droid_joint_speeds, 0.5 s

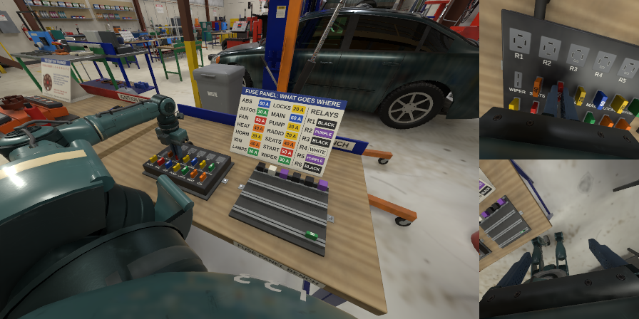R joints 153 34 -120 86 -42 105 -136, 393 -200 440, 0 0 -100, 0 -100 0, 110. L joints 122 103 -123 92 83 -89 9, 303 601 69, 0 0 -100, 31 -95 0, 8. Torso joints 347. Base. Head 43 40. Camera 91 58 485, 56 52 -64, 68 -73 0

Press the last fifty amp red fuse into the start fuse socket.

[0.00, 0.00, 0.00, 0.00, 0.00, 0.00, 0.00, 0.00, 0.00, 0.00, 0.00, 0.00, 0.00, 0.00, 0.00, 0.79, 0.000, 0.000, 0.000, 0.000, 0.00, 0.00]
